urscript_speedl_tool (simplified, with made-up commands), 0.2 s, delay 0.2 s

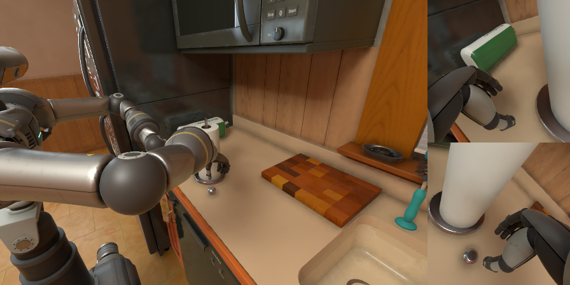R -20 434 637, -8 100 5, 65 1 76, 42, tips 13 12 104, 18 66 105, 3 66 105, -11 67 102, -23 68 92. L -161 462 801, 35 92 17, -3 19 -98, 46, tips 13 -10 105, 18 -68 106, 3 -69 105, -10 -69 102, -23 -71 91. Camera 1440, -2 43 90, 100 6 0

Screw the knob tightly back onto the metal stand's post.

right: speedl(in_tool([0.020, -0.015, 0.045, 0.01, -0.15, -0.18]), a=5)
right: rq_move(124)
right: set_thumb([0.000, 0.000, 0.000])
right: set_index([0.000, 0.000, 0.000])
right: set_middle([0.000, 0.000, 0.000])
right: set_ring([0.000, 0.000, 0.000])
right: set_little([0.000, 0.000, 0.000])
left: speedl(in_tool([0.000, 0.000, 0.000, 0.00, 0.00, 0.00]), a=5)
left: rq_move(108)
left: set_thumb([0.000, 0.000, 0.000])
left: set_index([0.000, 0.000, 0.000])
left: set_middle([0.000, 0.000, 0.000])
left: set_ring([0.000, 0.000, 0.000])
left: set_little([0.000, 0.000, 0.000])
